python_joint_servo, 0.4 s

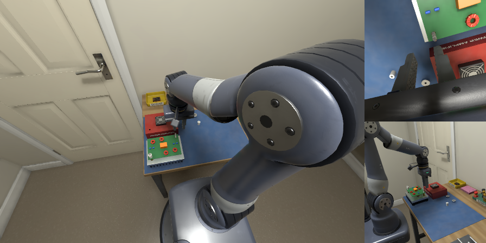R joints -17 9 107 0 63 16, 362 95 124, 0 0 -100, -2 100 0, 28. Torso joints 408. Base. Camera 13 141 624, 60 -10 -80, -17 -99 0
arm.servo_j([-0.300, 0.166, 1.871, 0.006, 1.107, 0.282])
arm.gripper.move(0.028)
torso.move(0.408)
base.move(0.000, 0.000, 0.000)

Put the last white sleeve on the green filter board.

arm.servo_j([-0.043, 0.326, 1.796, -0.003, 1.018, 0.028])
